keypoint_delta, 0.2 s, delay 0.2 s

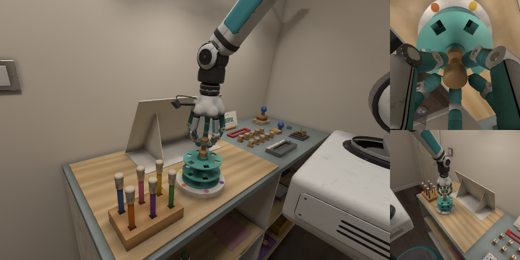R 50 244 562, 0 100 0, 69 0 72, 38, tips 0 -27 146, 25 -8 146, 16 22 147, -16 22 147, -25 -9 146. Base. Camera 420, 3 35 94, 100 -8 0

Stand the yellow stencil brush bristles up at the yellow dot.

R498479499506500505495500495t500502500i497500499m498497499r502497499l503502499 B500500500
